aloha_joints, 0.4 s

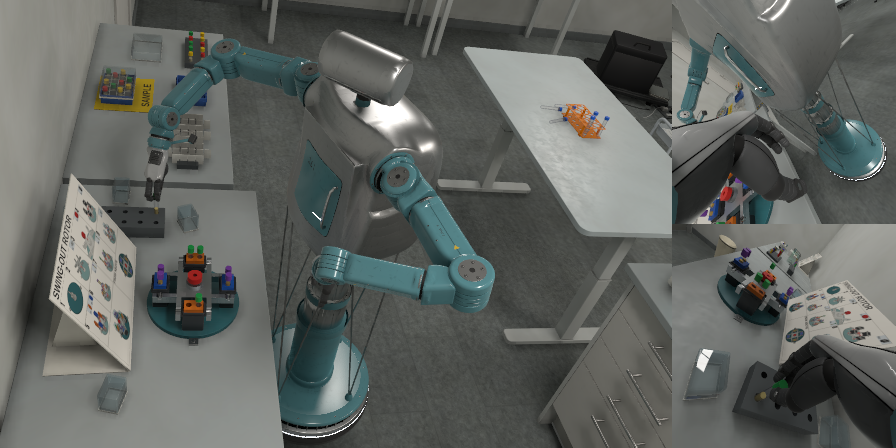R joints 74 65 -93 97 100 -37 -35, 465 -291 109, 0 -1 -100, 58 82 0, 9, tips 15 35 124, 21 58 125, 4 60 125. L joints 54 89 -63 133 117 -69 -76, 240 275 203, 0 0 -100, 36 93 0, 53, tips 15 -13 124, 21 -81 125, 4 -81 125. Torso joints 405. Base. Camera 894 1137 1329, -46 -61 -64, -87 47 18
[0.950, 1.546, -1.106, 2.318, 2.043, -1.201, -1.324, 0.55, 0.015, -0.013, 0.124, 0.021, -0.081, 0.125, 0.004, -0.081, 0.125, 1.299, 1.143, -1.631, 1.688, 1.748, -0.653, -0.603, 0.09, 0.015, 0.035, 0.124, 0.021, 0.058, 0.125, 0.004, 0.060, 0.125, 0.405, 0.000, 0.000, 0.000]

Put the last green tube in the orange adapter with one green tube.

[0.949, 1.545, -1.107, 2.317, 2.042, -1.200, -1.325, 0.55, 0.015, -0.012, 0.124, 0.022, -0.081, 0.125, 0.004, -0.082, 0.125, 1.436, 1.197, -1.570, 1.791, 1.745, -0.818, -0.489, 0.00, 0.016, 0.045, 0.121, 0.020, 0.051, 0.123, 0.004, 0.057, 0.124, 0.405, 0.000, 0.000, 0.000]
